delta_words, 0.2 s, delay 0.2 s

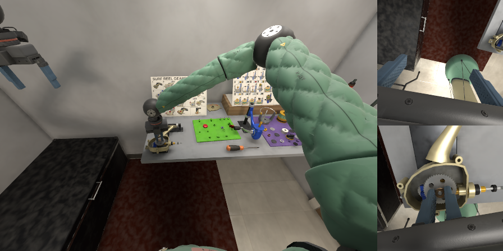R -164 542 503, 0 100 0, 98 0 20, 16. L -532 194 438, 0 100 0, 100 0 7, 110. Base. Head -4 41. Camera 1427, 0 66 75, 100 0 0

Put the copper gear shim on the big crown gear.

R down 4 close 16 L right 0 B500500500
